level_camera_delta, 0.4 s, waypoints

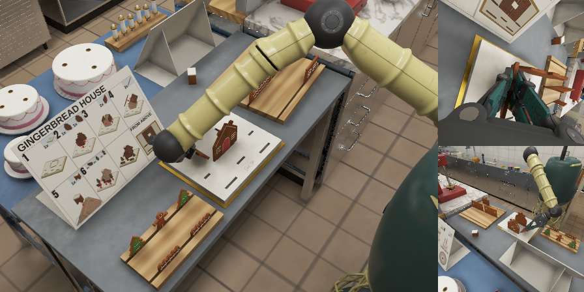R -116 984 849, 9 76 65, 50 -60 63, 7. Camera 1082, -1 76 65, 100 1 0

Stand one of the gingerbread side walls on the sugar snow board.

R504508506500500500501
